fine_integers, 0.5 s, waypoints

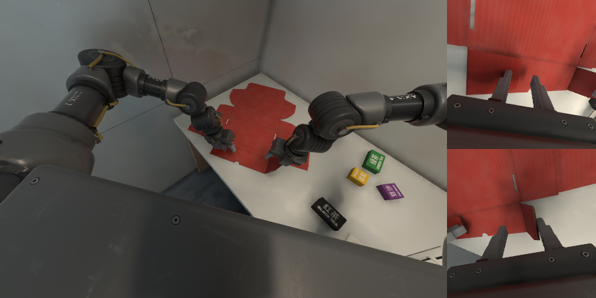R 420 -120 76, 16 17 -97, -14 -97 -19, 53. L 451 72 32, 8 -42 -91, -14 -91 40, 35. Base. Camera 113 17 601, 50 12 -86, 23 -97 0
41982,-11951,7634,-29393,2318,-2257,5342,45082,7180,3203,27098,-1628,1528,3500,0,0,0

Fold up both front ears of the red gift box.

42501,-9203,9550,-28148,2360,-2315,4286,45018,7076,2316,27027,-1599,1447,3592,0,0,-5
